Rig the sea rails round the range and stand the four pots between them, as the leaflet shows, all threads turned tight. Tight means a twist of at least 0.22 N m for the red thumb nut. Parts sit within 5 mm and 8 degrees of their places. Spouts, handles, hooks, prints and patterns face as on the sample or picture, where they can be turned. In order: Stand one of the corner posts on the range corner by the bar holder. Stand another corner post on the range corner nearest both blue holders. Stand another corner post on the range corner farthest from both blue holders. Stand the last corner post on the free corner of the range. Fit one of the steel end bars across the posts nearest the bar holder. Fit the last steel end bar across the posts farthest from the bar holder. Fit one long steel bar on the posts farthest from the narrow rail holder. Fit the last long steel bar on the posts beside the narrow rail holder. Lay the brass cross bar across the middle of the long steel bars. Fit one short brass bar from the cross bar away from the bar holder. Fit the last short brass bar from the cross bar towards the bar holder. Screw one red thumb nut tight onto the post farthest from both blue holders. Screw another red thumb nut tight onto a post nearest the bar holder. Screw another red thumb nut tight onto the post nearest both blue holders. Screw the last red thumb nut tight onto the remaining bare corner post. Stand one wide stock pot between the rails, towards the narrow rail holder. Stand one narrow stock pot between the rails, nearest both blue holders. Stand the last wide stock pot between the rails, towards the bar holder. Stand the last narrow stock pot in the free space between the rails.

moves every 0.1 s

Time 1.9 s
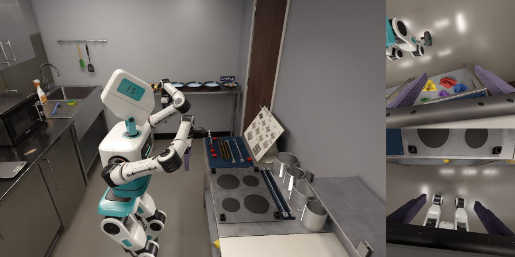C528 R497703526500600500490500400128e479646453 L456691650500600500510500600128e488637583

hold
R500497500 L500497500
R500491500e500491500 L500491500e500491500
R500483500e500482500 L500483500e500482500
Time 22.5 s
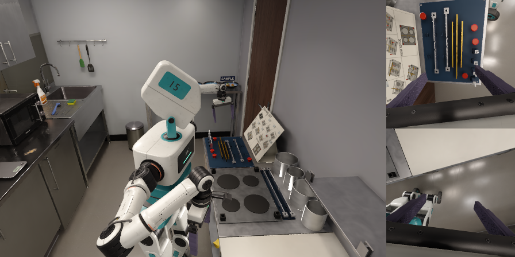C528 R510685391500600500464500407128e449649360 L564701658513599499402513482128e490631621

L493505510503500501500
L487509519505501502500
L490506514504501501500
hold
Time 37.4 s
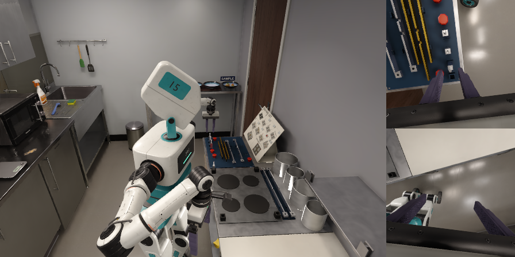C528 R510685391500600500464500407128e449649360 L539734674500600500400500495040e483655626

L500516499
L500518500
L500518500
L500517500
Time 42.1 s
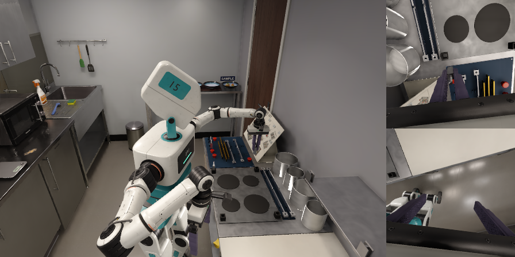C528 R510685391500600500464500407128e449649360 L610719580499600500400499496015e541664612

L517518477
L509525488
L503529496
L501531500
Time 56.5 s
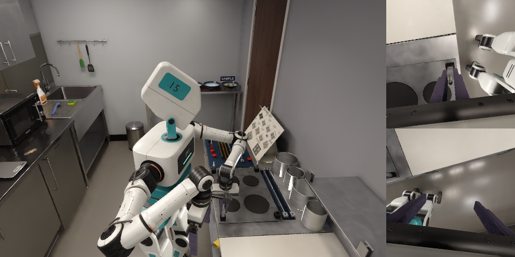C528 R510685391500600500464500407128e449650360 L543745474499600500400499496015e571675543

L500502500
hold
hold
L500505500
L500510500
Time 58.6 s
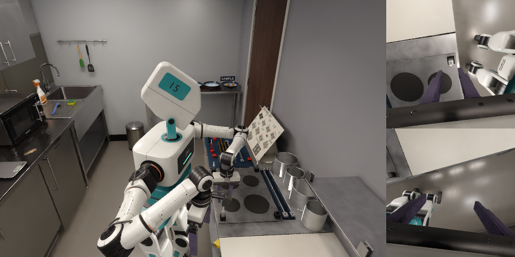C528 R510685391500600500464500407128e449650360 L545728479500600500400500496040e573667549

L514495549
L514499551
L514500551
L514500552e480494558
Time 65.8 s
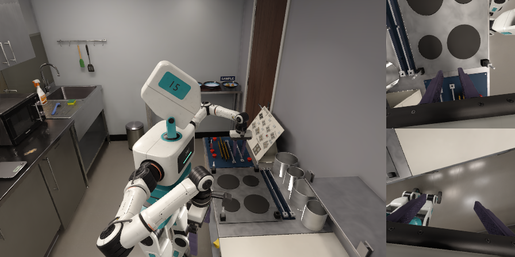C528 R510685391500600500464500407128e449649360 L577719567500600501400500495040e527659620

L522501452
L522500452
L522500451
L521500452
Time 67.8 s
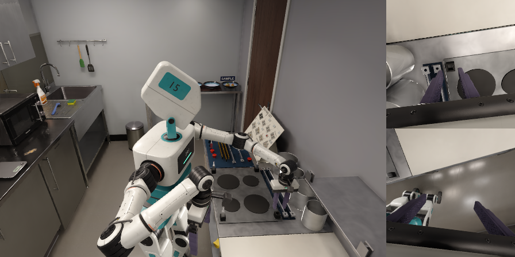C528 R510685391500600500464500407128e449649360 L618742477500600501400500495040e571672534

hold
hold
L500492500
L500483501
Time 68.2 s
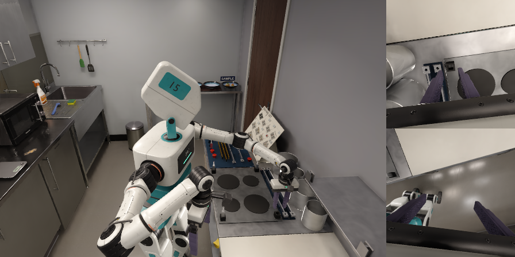C528 R510685391500600500464500407128e449649360 L618739477500600501400500495040e571672535

L499474502
L497470507
L491475521
L484485536
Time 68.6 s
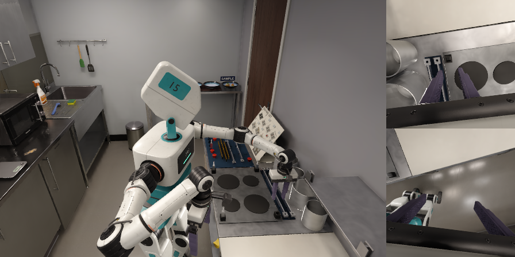C528 R510686391500600500464500407128e449649360 L615728483501600501400501495040e572667542

L480494546
L478499549
L478500549
L478501549
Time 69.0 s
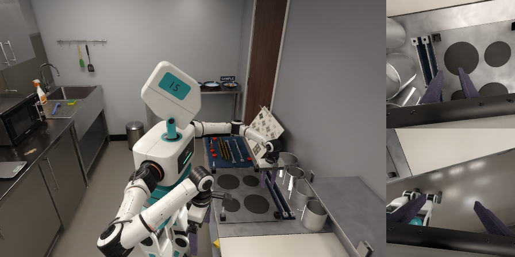C528 R510685391500600500464500407128e449649360 L605727504501600500400501495040e570668567

L478501549
L478501549
L478501549
L478501549
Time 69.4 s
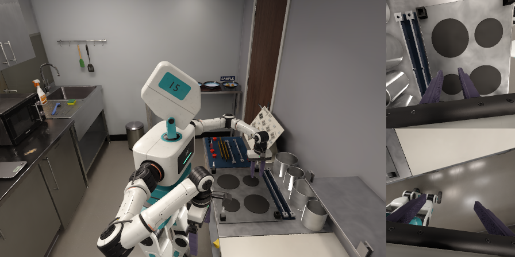C528 R510685391500600500464500407128e449649360 L596727526501600500400501495040e561668589

L477501550
L478500549
L479500548
L478501548
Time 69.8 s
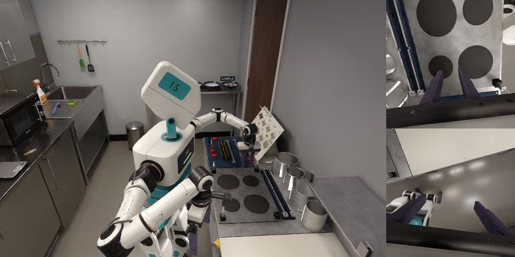C528 R510685391500600500464500407128e449649360 L586727548501600500400501495040e546666608

L478500549
L479500549
L479500548
L479500548
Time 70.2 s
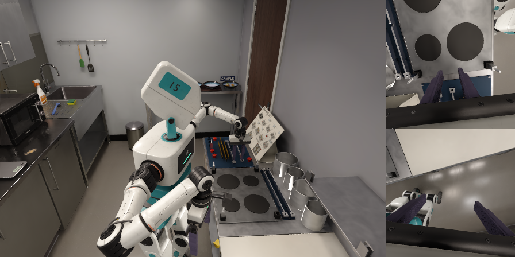C528 R510685391500600500464500407128e449649360 L576727569501600500400501495040e525660621

L478500548
L478500549
L479500549
L479500548e457490503
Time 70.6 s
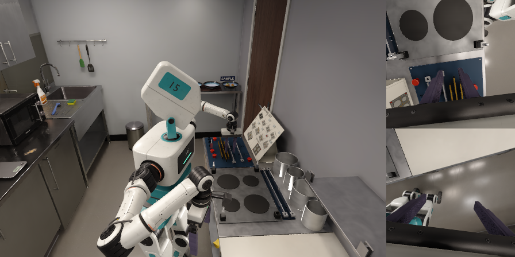C528 R510685391500600500464500407128e449649360 L566727591500600501400500495040e503652626

L479500548e457493501
L479500548e461493498
L479500549e466493496
L479500549e470494495
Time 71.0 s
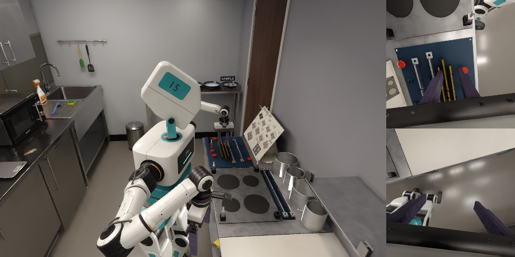C528 R510685391500600500464500407128e449649360 L556727613500600500400500495040e485649625

L478500548e472498495
L479500548
L479500549
L479501548
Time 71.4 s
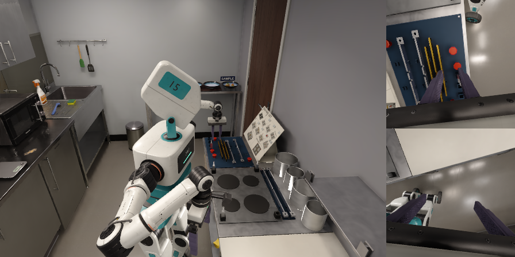C528 R510685391500600500464500407128e449649360 L548727632500600500400500495040e474648623

L481505543
L485510535
L491514521e500507501
L496514509
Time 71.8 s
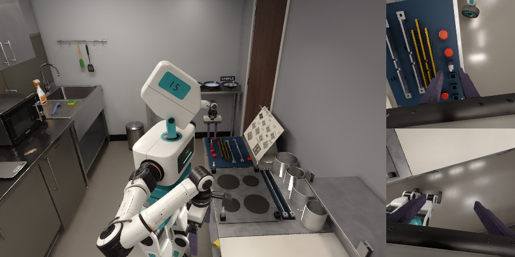C528 R510685391500600500464500407128e449649360 L541732647500600500400500495040e471649622

L500509502
hold
hold
hold
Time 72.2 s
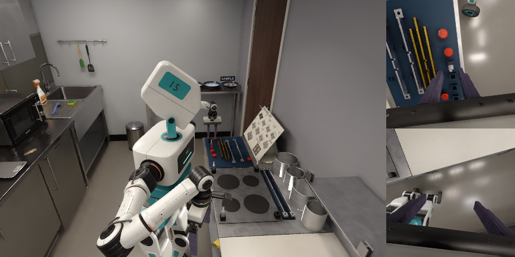C528 R510685391500600500464500407128e449649360 L541733647500600501400500495040e471650623

L499505500
L499511500500501501500
L500516500
L500518500
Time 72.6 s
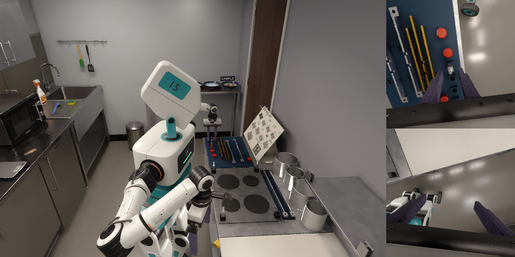C528 R510685391500600500464500407128e449649360 L540739647499600501400499496040e472651623

L500518500
L500517500
L500518500e504509502
L500518500
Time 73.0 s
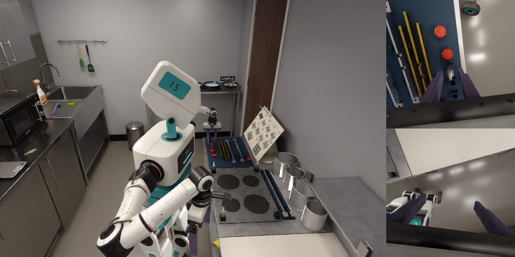C528 R510685391500600500464500407128e449649360 L541747647499600501400499496040e474653624

L500515500
L500511500
L500506500
hold
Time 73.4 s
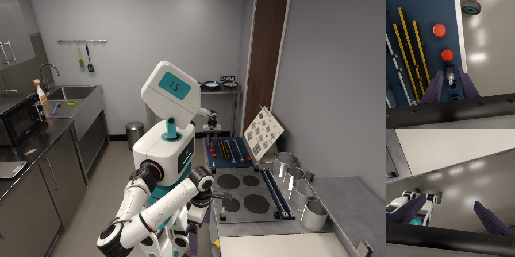C528 R510685391500600500464500407128e449649360 L541751647499600501400499496040e475655624

hold
L500500500500500500460
hold
hold
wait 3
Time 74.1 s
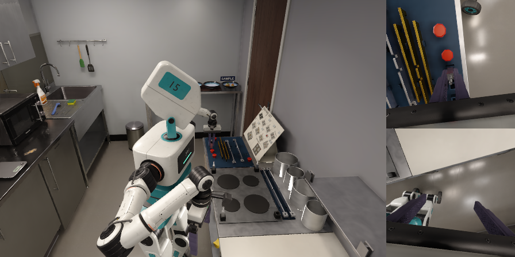C528 R510685391500600500464500407128e449649360 L541751647499600501400499496015e475655624

L500499500
L500492500
L500483500
L500474500
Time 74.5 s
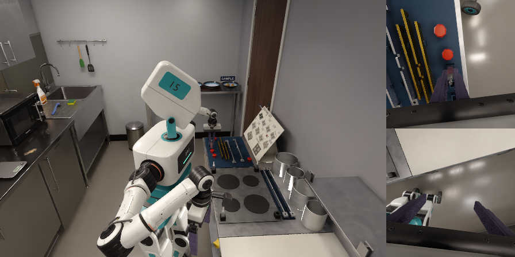C528 R510685391500600500464500407128e449649360 L541748647499600501400499496015e474653624

L500466499e492493497
L499461500e493492497
L500458499e494491497
L502458496
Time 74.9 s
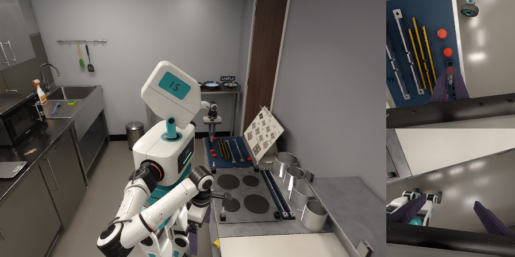C528 R510685391500600500464500407128e449649360 L541731647500600501400500496015e471650622

L504461491
L511473476
L517487461
L521496453e513501504
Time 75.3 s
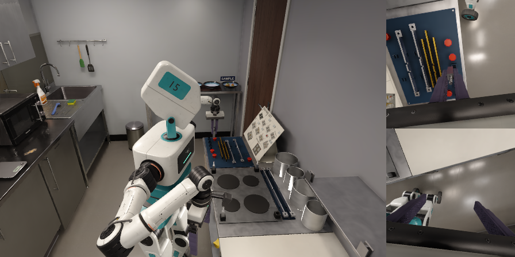C528 R510685391500600500464500407128e449649360 L544719639499600501400500496015e472645622

L522499452
L522500452
L521500451
L522500451
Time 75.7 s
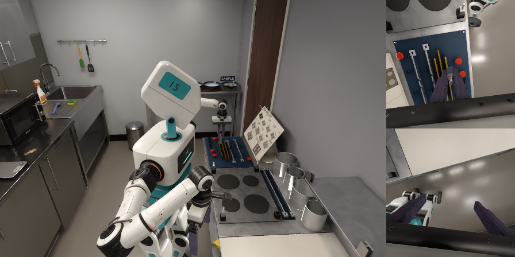C528 R510685391500600500464500407128e449649360 L555718615499600501400499496015e481646624

L522500452
L521500452e537510504
L521500451e541512502
L522499451e543513500
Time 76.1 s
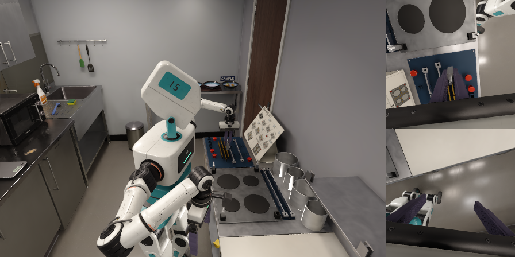C528 R510685391500600500464500407128e449649360 L565719594499600501400499496015e498649626

L522500452
L522499452
L522500452
L522500452
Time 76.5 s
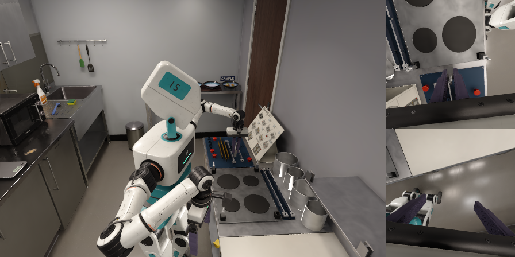C528 R510685391500600500464500407128e449649360 L574718575499600501400499496015e521657623

L521500451
L521500451
L522500451
L522499451e543512464
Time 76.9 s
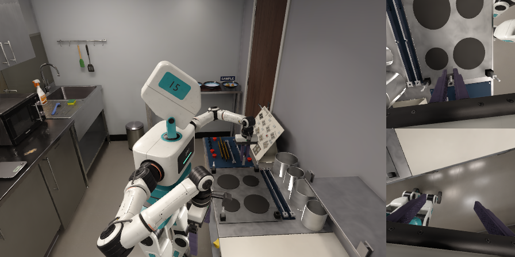C528 R510685391500600500464500407128e449649360 L585719550499600501400499496015e543666610

L522499451
L521501452
L521504452
L521507452
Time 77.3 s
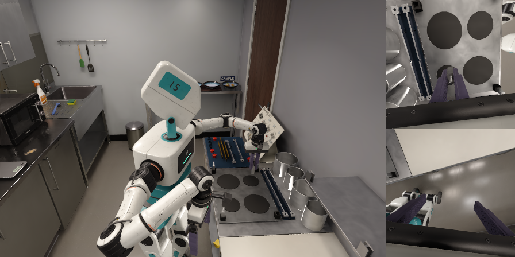C528 R510685391500600500464500407128e449649360 L594719529499600501400499496015e560670592

L521509452
L521511453
L521513453
L520516454
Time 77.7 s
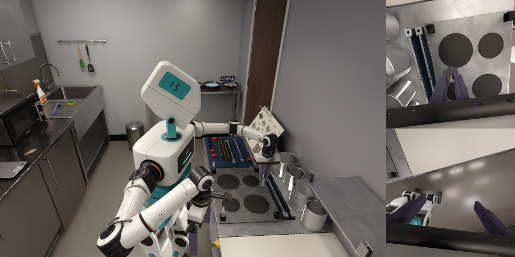C528 R510685391500600500464500407128e449649360 L604725508498600501400498496015e569672571

L520517454
L521517454
L521517455499501499500
L518519459
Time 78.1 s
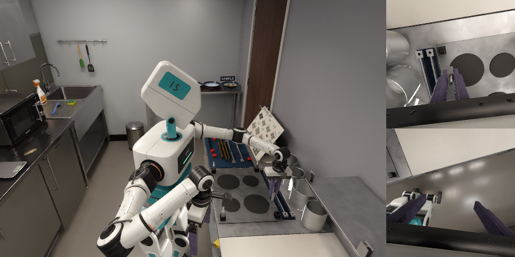C528 R510685391500600500464500407128e449649360 L613732487498600501400498496015e572673548

L516520465
L511519478
L506516491
L503509498
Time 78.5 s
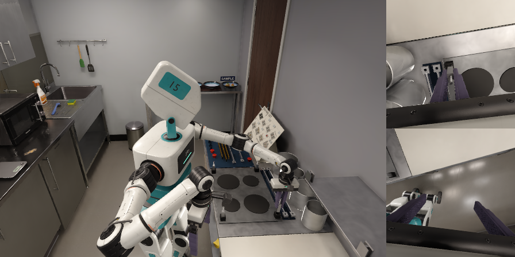C528 R510685391500600500464500407128e449649360 L617740477499600501400499497015e570674534

hold
L500500500
hold
hold
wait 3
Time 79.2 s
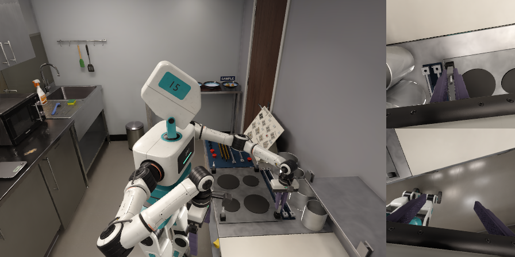C528 R510685391500600500464500407128e449649360 L618741477499600500400499497015e570675534

L500502500
L500504500
L500505500
L500505500
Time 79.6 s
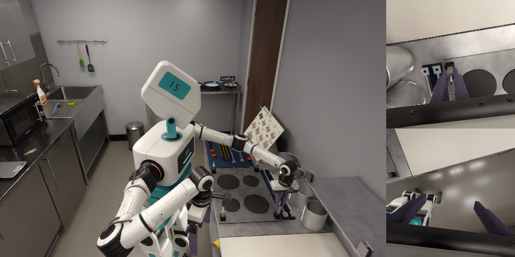C528 R510685391500600500464500407128e449649360 L618743477499600500400499497015e570675534

L500506500
L500505500
hold
L500500500
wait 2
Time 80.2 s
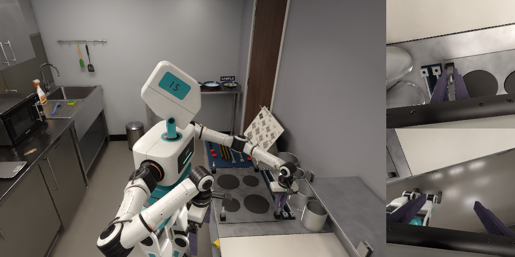C528 R510685391500600500464500407128e449649360 L618745477499600501400499497015e570676534

L500505500
L500510500
L500511500
L500510500500500500525
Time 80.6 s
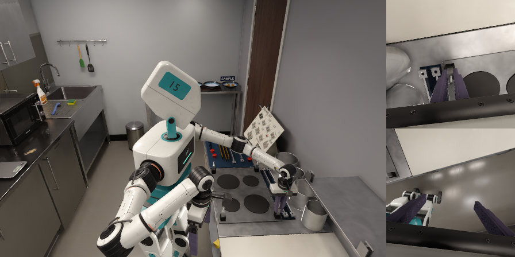C528 R510685391500600500464500407128e449649360 L618749477499600501400499497015e569678533

L500506500
hold
hold
hold
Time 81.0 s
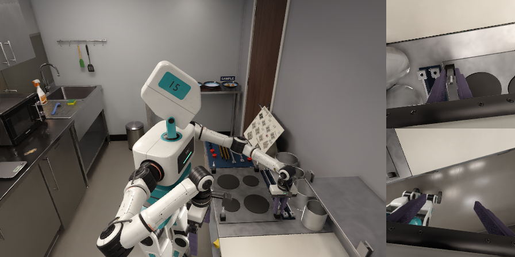C528 R510685391500600500464500407128e449649360 L618750477499600501400499497034e569679533

hold
L500499500
L500492500
L500484500
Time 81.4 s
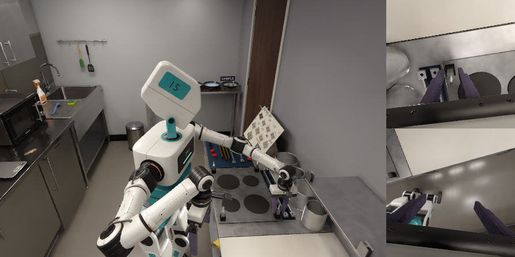C528 R510685391500600500464500407128e449649360 L618749477499600501400499497040e569678533

L500475500
L500468501
L499463503
L497463508500500500479
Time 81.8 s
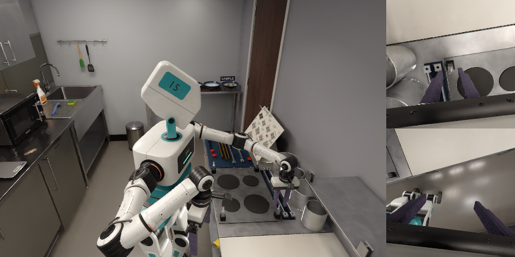C528 R510685391500600500464500407128e449649360 L618735477499600500400499497040e571672535

L494473523
L490485538
L488495548
L487499551
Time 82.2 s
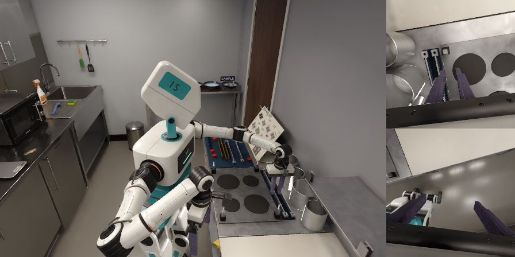C528 R510685391500600500464500407128e449649360 L614727489500600500400500497027e572671554

L486501551
L486501551501499501500
L486501551
L486501551
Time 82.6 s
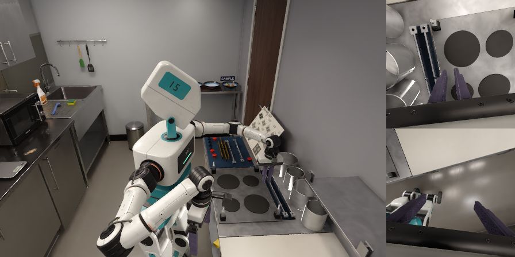C528 R510685391500600500464500407128e449649360 L607727515500600501400500496019e567672576

L486500551
L487500550500500501500
L487500550
L487501550
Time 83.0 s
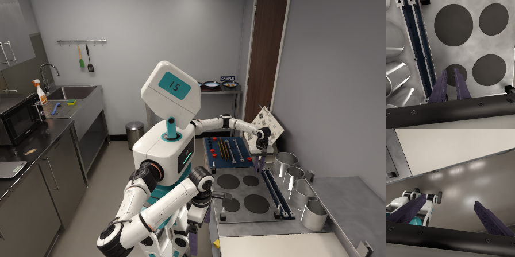C528 R510685391500600500464500407128e449649360 L601727537500600500400500496019e556671596

L487501550
L487500550
L487499550
L487500550
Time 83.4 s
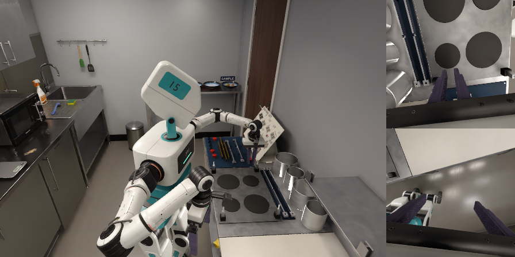C528 R510685391500600500464500407128e449649360 L595727560500600500400500496019e541666611

L486500550
L487500550
L487500550
L487500551
